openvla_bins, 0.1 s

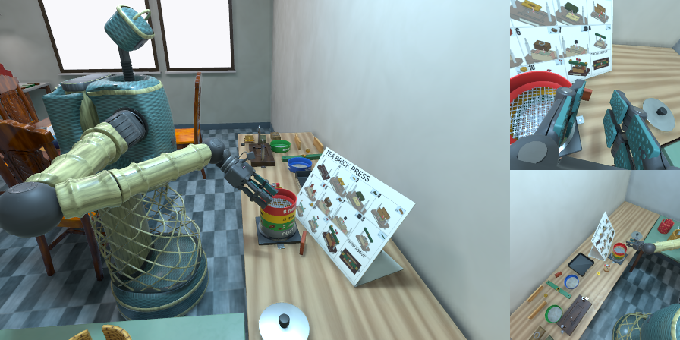R 38 86 889, 76 65 -2, -38 42 -82, 37. Camera 689, -1 -89 -46

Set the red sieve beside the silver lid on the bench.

127 125 132 129 127 127 85
